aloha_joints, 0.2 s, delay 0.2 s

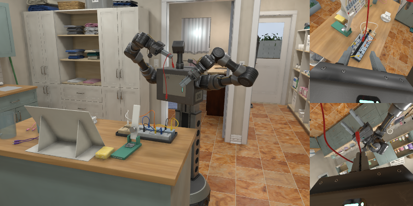R joints 129 0 -97 59 -11 61 -50, 483 191 528, -26 84 -47, -96 -17 24, 3. L joints 118 66 -69 125 -71 24 115, 463 267 353, 45 -59 -67, -79 -61 0, 54. Torso joints 725. Base. Camera 1796 1044 631, -78 -58 -25, -60 80 0
[2.052, 1.156, -1.206, 2.175, -1.246, 0.421, 2.002, 0.49, 2.252, 0.002, -1.691, 1.035, -0.198, 1.057, -0.876, 0.03, 0.725, 0.000, 0.000, 0.000]

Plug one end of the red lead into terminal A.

[1.977, 1.041, -1.287, 2.144, -1.221, 0.310, 1.999, 0.49, 2.252, 0.003, -1.691, 1.037, -0.198, 1.056, -0.876, 0.03, 0.725, 0.000, 0.000, 0.000]
